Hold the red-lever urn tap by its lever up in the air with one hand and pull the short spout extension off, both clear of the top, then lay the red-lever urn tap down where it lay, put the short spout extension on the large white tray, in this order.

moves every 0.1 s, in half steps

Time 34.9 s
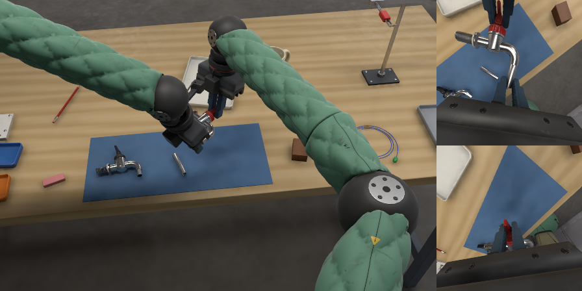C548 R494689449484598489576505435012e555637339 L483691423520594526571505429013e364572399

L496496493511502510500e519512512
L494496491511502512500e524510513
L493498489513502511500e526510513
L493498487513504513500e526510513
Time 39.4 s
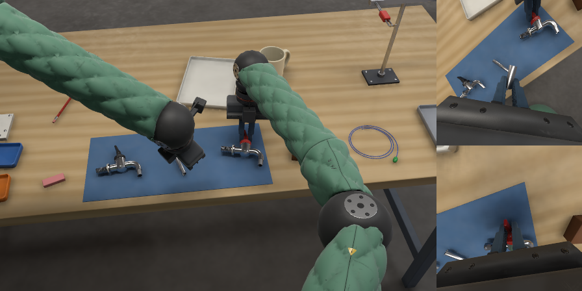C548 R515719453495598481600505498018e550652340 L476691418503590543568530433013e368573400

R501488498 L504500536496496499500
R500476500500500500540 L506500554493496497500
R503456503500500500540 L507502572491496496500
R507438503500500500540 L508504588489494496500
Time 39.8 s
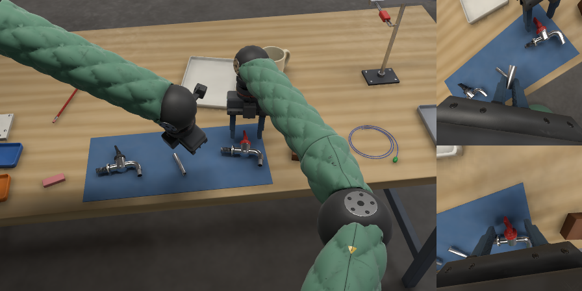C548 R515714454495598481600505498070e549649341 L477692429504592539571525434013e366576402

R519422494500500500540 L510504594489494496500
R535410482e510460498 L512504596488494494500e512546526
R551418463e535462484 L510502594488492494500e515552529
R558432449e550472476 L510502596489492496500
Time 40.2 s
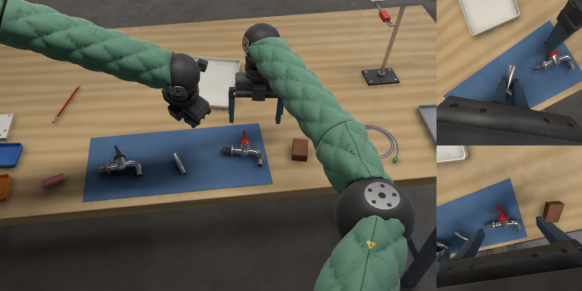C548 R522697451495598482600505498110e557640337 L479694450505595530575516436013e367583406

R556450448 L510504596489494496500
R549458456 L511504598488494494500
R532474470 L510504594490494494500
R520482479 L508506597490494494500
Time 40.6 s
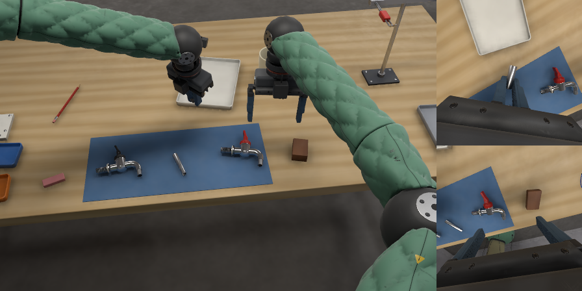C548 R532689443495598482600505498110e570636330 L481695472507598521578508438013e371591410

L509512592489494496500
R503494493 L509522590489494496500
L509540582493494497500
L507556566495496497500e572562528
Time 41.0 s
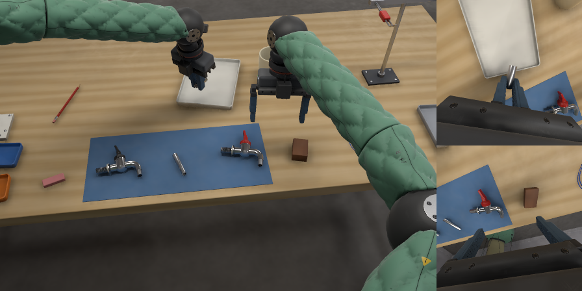C548 R533689442495598481600505498110e571636329 L483701492508599513581501441013e380601415

R501496496 L506566544e578536517
L503566522e580514508
L501550506e569512506
L500534498e550516505
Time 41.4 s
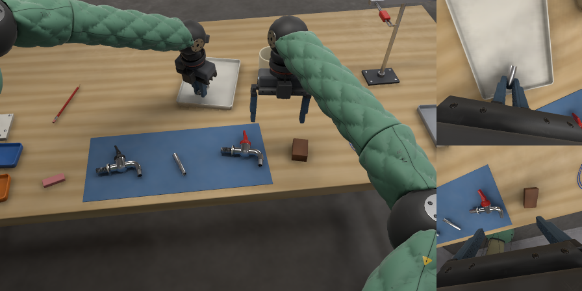C548 R533689442495598481600505498110e571636329 L484715499509599512581500442013e392602417

L499524496e540520505
L497516497e537524508
L500506498e530524507
hold
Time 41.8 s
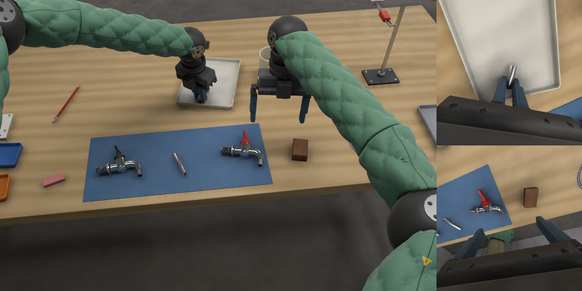C548 R533688442495598481600505498110e571636329 L484720499509599513581500442013e395601416

L501498496
hold
L501498496500500500515
hold
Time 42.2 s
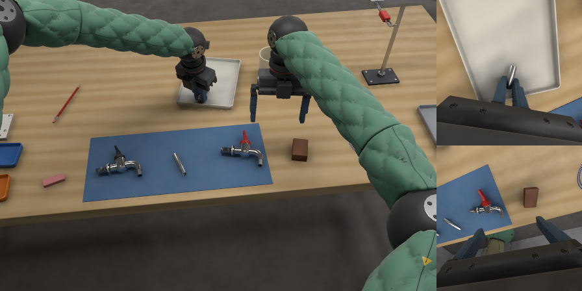C548 R533688442495598481600505498110e571636329 L484720499509599513581500442015e396601416

L501496496
hold
L499494496
L499486496
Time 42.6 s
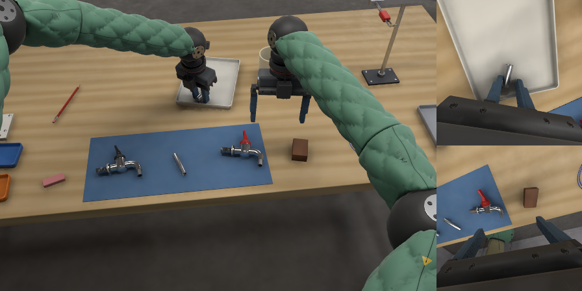C548 R533689442495598481600505498110e571636329 L484719498509599512581500442028e396601416

L499474496
L499452494
L498432490500500500540
L494412481500500500540
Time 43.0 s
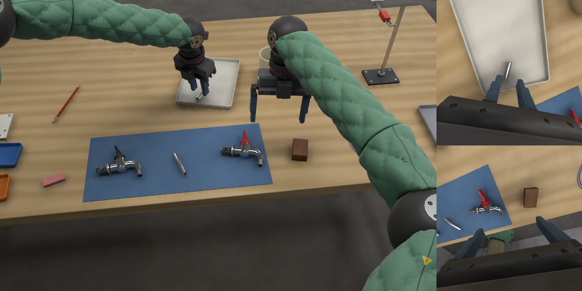C548 R533688442495598481600505498110e571636329 L483709497509599512581500442043e393596415

L489404472500500502540
L488410468500500502540
L489428470500500500538
L491450478
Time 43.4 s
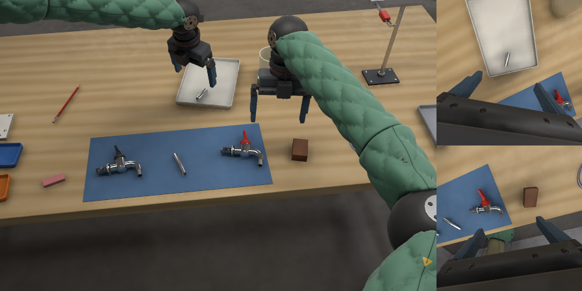C548 R533688441495598481600505498110e571636329 L481692492509599513581500442110e385586410

L492470485
L498484492
hold
hold
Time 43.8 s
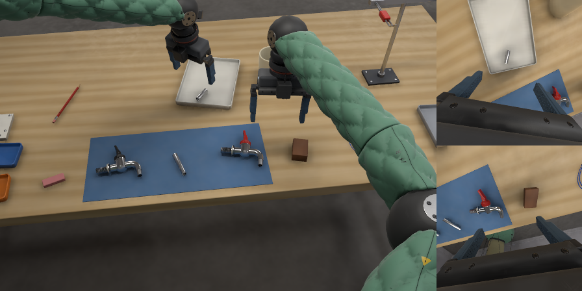C548 R533689442495598481600505498110e571636329 L480690491509599513581500442110e383584409

hold
hold
L499496496
L499496496
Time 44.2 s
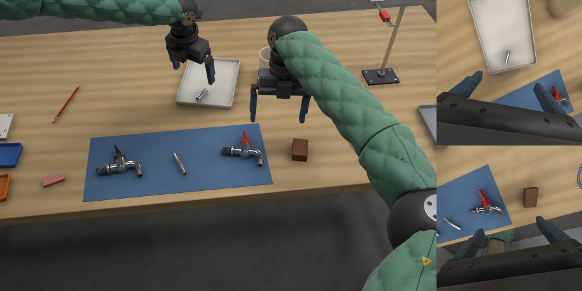C548 R533688442495598481600505498110e571636329 L480690491509599513581500442110e383584409

hold
hold
hold
hold
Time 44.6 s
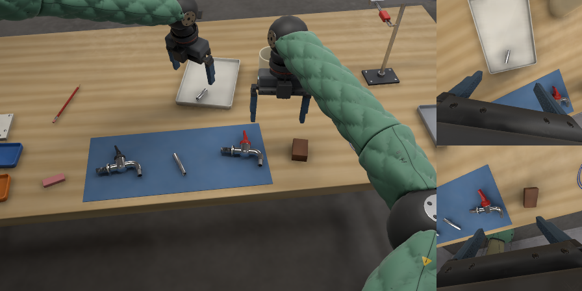C548 R533688442495598481600505498110e571636329 L480690491509599513581500442110e383584409

done
